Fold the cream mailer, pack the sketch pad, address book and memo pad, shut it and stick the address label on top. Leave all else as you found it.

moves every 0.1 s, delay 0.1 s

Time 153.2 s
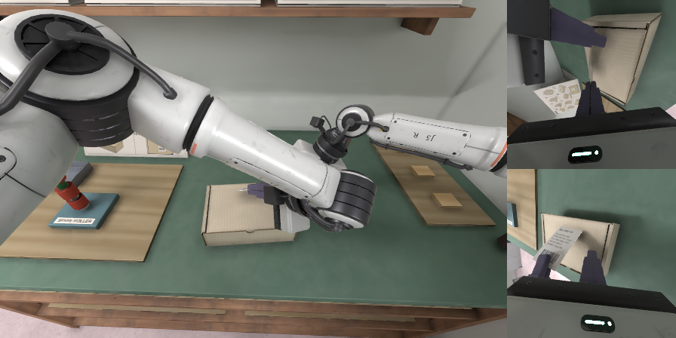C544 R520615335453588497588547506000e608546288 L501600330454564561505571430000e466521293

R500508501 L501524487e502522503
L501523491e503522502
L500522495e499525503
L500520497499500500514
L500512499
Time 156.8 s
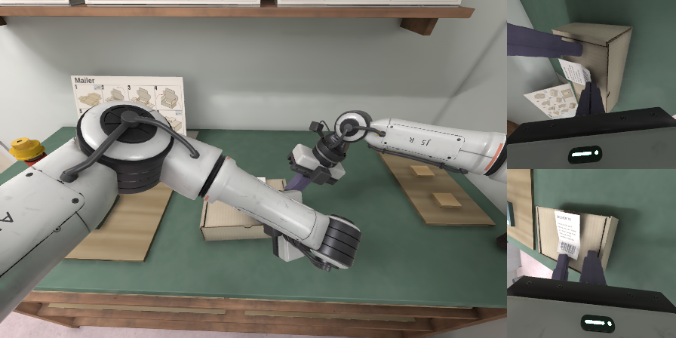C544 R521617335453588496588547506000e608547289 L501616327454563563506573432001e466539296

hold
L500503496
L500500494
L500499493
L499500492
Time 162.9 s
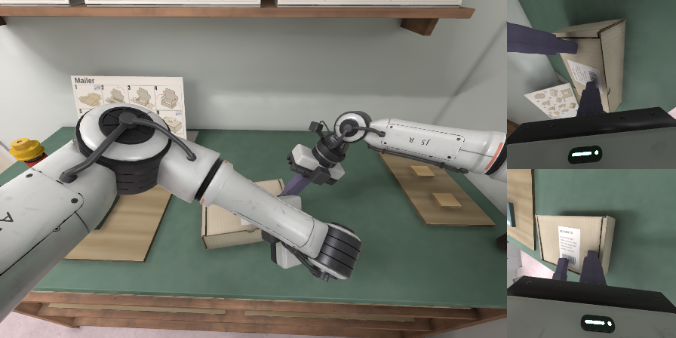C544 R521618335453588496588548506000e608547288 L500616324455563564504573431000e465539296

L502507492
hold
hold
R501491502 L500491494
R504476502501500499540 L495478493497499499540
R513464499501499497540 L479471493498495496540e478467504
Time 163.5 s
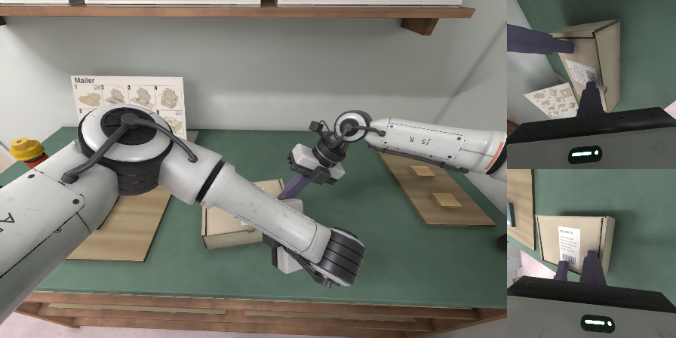C544 R521616335453588496588547506000e608546288 L501615321455564563504571430000e466539295

R523461496501499494540 L463474488498490493540e470453502
R529463495501499492540 L454477486498487492540e466448497
R530467495500499492540 L451480484497486492540e462450493
R524474496500499494540 L449481484497486491540e453461491
R517482498500499496535 L450482484498486491528
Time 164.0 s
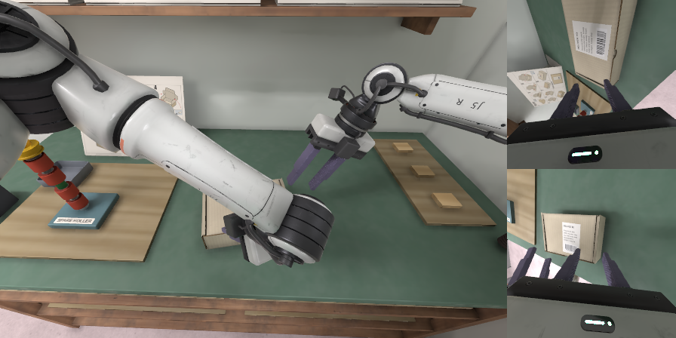C544 R533596334462593498592538508065e613535284 L482601315454572553524567430071e449515295

R509492499499499497500 L453483485498486492500
R503497500 L458485487498488494500
L468489490498491495500
L478492493499493497500
L489496496
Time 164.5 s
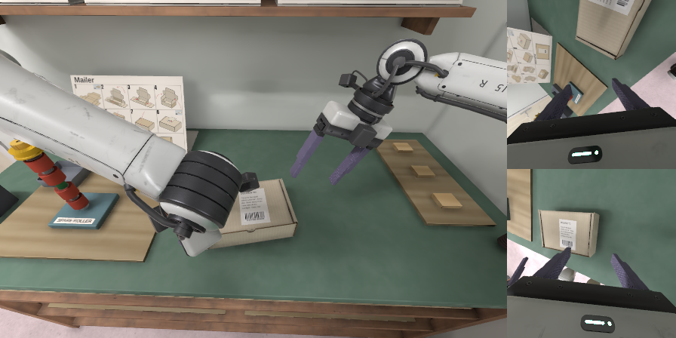C544 R538591333467594497594534509100e614533283 L458592307455580540549559436099e421506289

L497499499
hold
hold
hold
hold
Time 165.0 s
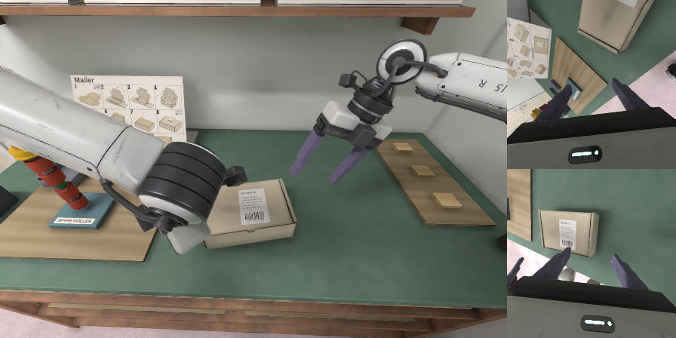C544 R538591333467594497594534509100e614533283 L456591306455580539551559437099e418506287

hold
hold
hold
hold
hold
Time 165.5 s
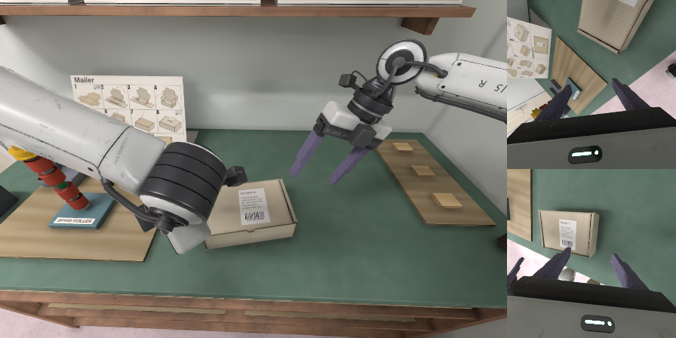C544 R538591333467594497594534509100e614533283 L456591306454580539551559437099e418506288

hold
hold
hold
hold
hold
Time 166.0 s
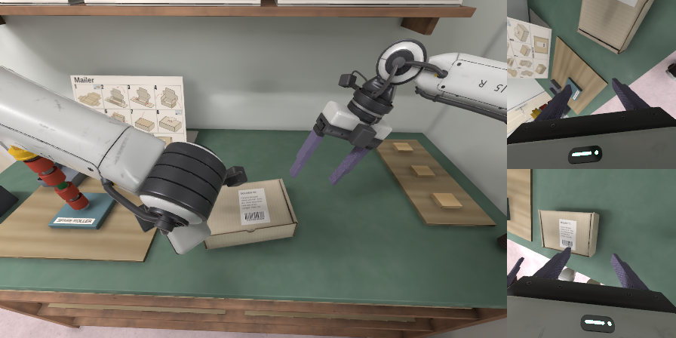C544 R538591333467594497594534509100e614533283 L456591306454580539551559437099e418506288

done
